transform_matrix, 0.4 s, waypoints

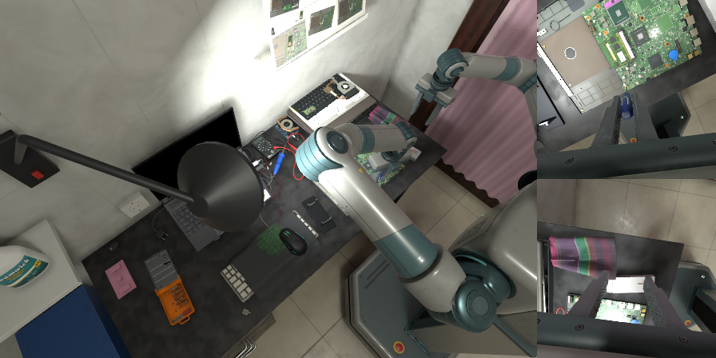R 497 -347 147, 0 0 -100, -100 1 0, 60. L 433 -31 115, 0 0 -100, -36 -93 0, 19. Base. Camera 252 577 1131, 39 -27 -88, -65 -76 -5
right matrix: -0.011 -1.000 -0.002 0.497 -1.000 0.011 -0.001 -0.347 0.001 0.002 -1.000 0.147; gripper: 0.060
left matrix: 0.932 -0.362 0.000 0.433 -0.362 -0.932 -0.002 -0.031 0.001 0.002 -1.000 0.115; gripper: 0.019
base: 0.000 0.000 0.000

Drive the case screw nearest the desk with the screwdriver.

right matrix: -0.011 -1.000 -0.002 0.497 -1.000 0.011 -0.001 -0.347 0.001 0.002 -1.000 0.148
left matrix: 0.172 -0.985 -0.009 0.432 -0.985 -0.172 -0.002 -0.032 0.001 0.009 -1.000 0.114; gripper: 0.000
base: 0.000 0.000 0.001
